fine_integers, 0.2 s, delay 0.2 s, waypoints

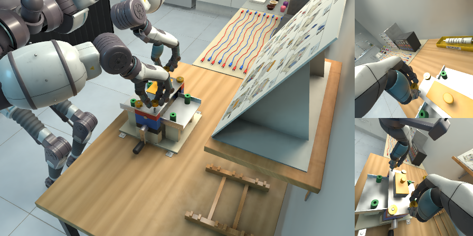R 730 -97 1000, 1 1 -100, 53 85 1, 16, tips 20 41 152, 34 76 154, 9 77 154. L 670 93 1000, 0 1 -100, -50 -86 -1, 16, tips 21 -39 152, 34 -76 154, 9 -75 154. Base. Camera 1121 -715 1607, -32 65 -68, 89 45 1
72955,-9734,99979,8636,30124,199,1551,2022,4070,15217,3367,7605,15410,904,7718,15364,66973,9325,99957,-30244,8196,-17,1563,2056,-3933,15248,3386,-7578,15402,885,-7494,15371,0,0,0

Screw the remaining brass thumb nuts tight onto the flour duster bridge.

72939,-9789,97868,8824,30074,188,46,2300,6286,14442,3204,6499,15020,813,6606,14861,66728,8994,97904,-30210,8350,3,60,2284,-6185,14523,3140,-6220,14932,827,-6538,14963,-25,3,2
